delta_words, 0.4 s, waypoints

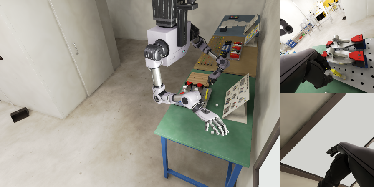R 316 747 591, 23 84 -49, 55 -53 -65, 96, tips 15 -12 123, 26 105 124, 5 106 125, -16 106 122, -40 102 103. L 588 980 1361, 1 100 1, 97 -1 26, 15, tips 14 -32 124, 22 -61 126, 5 -62 125, -12 -43 56, -28 -40 51. Base. Camera 1152, -8 60 80, 99 13 0

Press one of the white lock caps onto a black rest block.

R right 0 tipaway 0 L left 46 up 5 away 81 tipleft 1 close 14t506462480i498522491m500519490r500501500l500500500 B500500500
